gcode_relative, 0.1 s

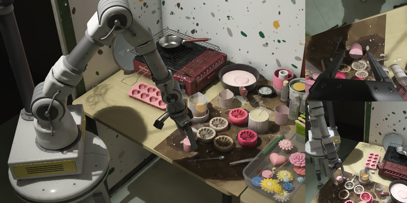R 450 65 46, 22 10 -97, -40 91 0, 70. Camera 328 -1160 1179, 1 79 -61, 100 -6 -7

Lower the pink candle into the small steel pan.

G91 G1 X0.1 Y0.0 Z-4.5
